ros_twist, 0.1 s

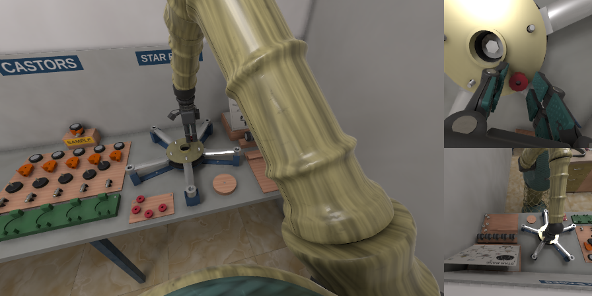R 806 -175 103, 0 -1 -100, 97 -24 0, 40. Base. Head -24 42. Camera 128 -34 624, 68 -30 -66, -40 -91 0

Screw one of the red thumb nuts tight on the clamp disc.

twist: {linear: {x: 0.000, y: 0.000, z: 0.000}, angular: {x: 0.01, y: 0.04, z: 2.06}}
gripper: {position: 0.040}
cmd_vel: {linear: {x: 0.000, y: 0.000}, angular: {z: 0.00}}
head: {pan: 0.00, tilt: 0.00}
